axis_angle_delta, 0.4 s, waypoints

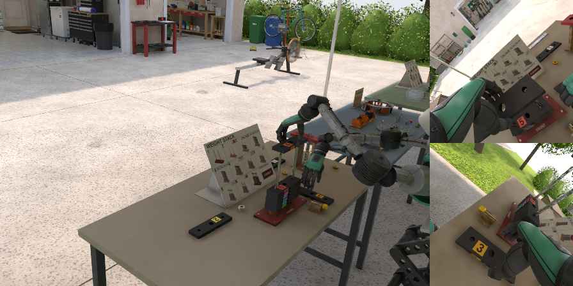R 549 129 70, -3 0 -100, -10 100 0, 76, tips 15 1 124, 21 92 126, 4 92 125, -13 93 121, -28 94 107. L 588 337 325, -1 1 -100, -100 5 1, 50, tips 15 -13 125, 21 -79 125, 4 -78 125, -13 -77 122, -28 -73 109. Base. Camera -167 1710 907, 60 -71 -37, -75 -66 5

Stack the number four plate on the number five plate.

right position: 0.0 0.0 0.0; gripper: 7.6; thumb: 0.0 0.0 0.0; index: 0.0 0.0 0.0; middle: 0.0 0.0 0.0; ring: 0.0 0.0 0.0; little: 0.0 0.0 0.0
left position: 0.0 0.0 -2.0; rotation: 0.16 0.94 -0.31 0.1; gripper: 3.5; thumb: 0.4 -3.9 -1.1; index: -0.1 2.3 -0.5; middle: 0.0 1.3 -0.3; ring: 0.1 0.5 -0.1; little: 0.0 0.0 0.0
